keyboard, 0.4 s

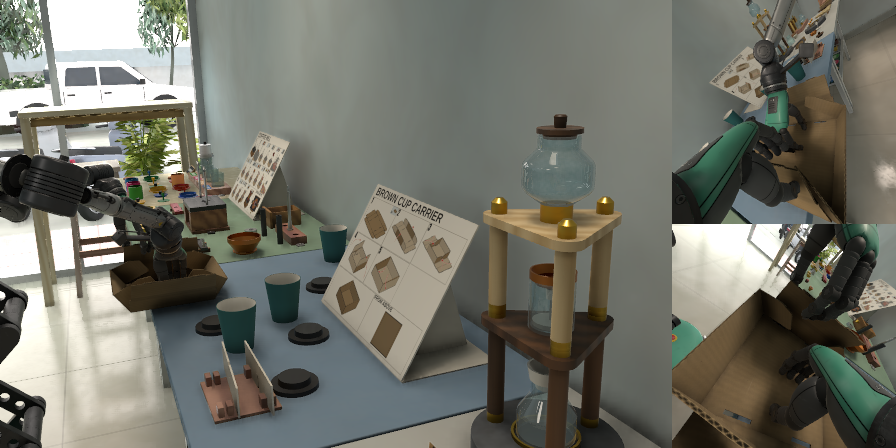R -430 539 1485, 0 100 1, -27 -1 96, 45, tips 13 18 124, 22 77 126, 4 78 125, -13 78 122, -27 80 109. L -514 450 1560, 13 99 -9, -83 16 53, 47, tips 14 -16 125, 21 -78 125, 4 -78 125, -12 -78 121, -28 -81 109. Base. Camera 557, -1 25 97, 100 4 0

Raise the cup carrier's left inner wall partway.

R> z10 thumb 3 -3 0 index -1 1 -1 middle -1 0 -1 L> a17 r38 w45 i2 e2 j3 x7
